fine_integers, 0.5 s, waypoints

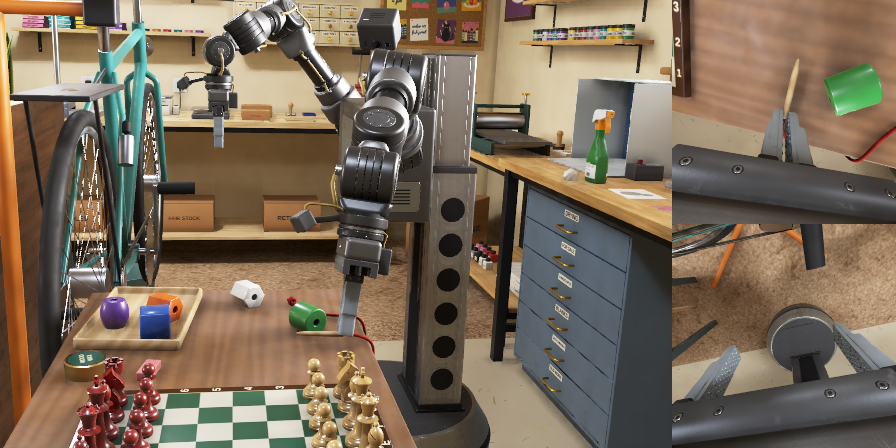R 455 40 177, 0 0 -100, 0 -100 0, 110. L 271 912 29, 16 21 -97, -4 -98 -22, 5. Camera 422 1855 393, -14 -96 -23, -99 13 3
45496,4027,17686,31410,-3,-8,11000,27080,91246,2924,-29162,889,-2245,529

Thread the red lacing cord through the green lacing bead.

45494,4027,17661,31409,-1,-8,11000,25864,93118,3105,-24631,10808,-4472,42
